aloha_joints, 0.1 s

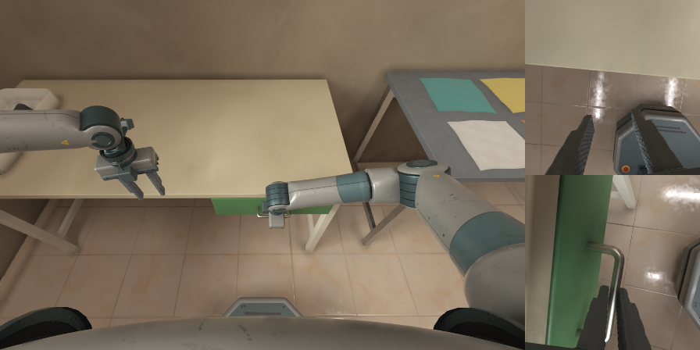R joints 55 21 -103 101 -141 74 2, 493 -41 699, 22 1 -98, -98 -1 -22, 12. L joints 91 61 -114 123 -103 71 -102, 472 334 912, 0 0 -100, 24 -97 0, 51. Torso joints 785. Base. Head 0 55. Camera 125 2 1500, 57 0 -82, 0 -100 0
[1.583, 1.068, -1.984, 2.149, -1.799, 1.238, -1.780, 0.40, 0.968, 0.367, -1.793, 1.768, -2.468, 1.291, 0.041, 0.09, 0.785, 0.000, 0.000, 0.000, 0.001, 0.959]

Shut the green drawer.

[1.583, 1.067, -1.984, 2.146, -1.797, 1.237, -1.782, 0.40, 0.972, 0.362, -1.788, 1.745, -2.478, 1.292, 0.045, 0.00, 0.785, 0.000, 0.000, 0.000, 0.004, 0.958]
